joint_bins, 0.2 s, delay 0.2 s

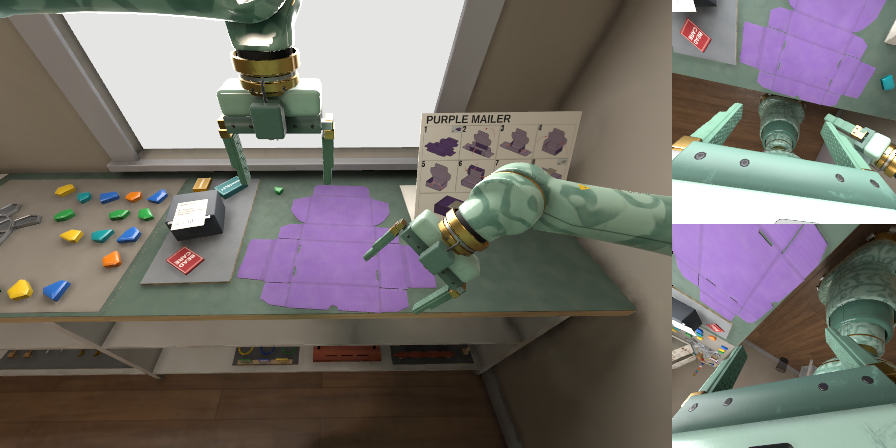R joints 90 55 -90 123 -97 66 -100, 394 -102 956, -7 58 -81, -59 -68 -43, 110. L joints 132 21 -106 93 153 -104 99, 470 73 1120, 0 0 -100, 0 -100 0, 110. Torso joints 299. Base. Head 0 46. Camera 163 0 1335, 69 0 -72, 0 -100 0

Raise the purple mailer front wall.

91 125 134 132 142 70 190 255 128 128 128 128 128 128 128 255 128 128 128 128 128 128
